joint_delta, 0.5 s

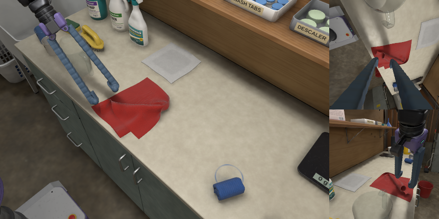R joints -13 39 126 -66 39 9, 599 -109 103, 8 -57 -81, 89 -32 32, 62. Torso joints 312. Camera 277 -747 882, 43 42 -80, 69 -72 -1

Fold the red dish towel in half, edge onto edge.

R681435528571307508493
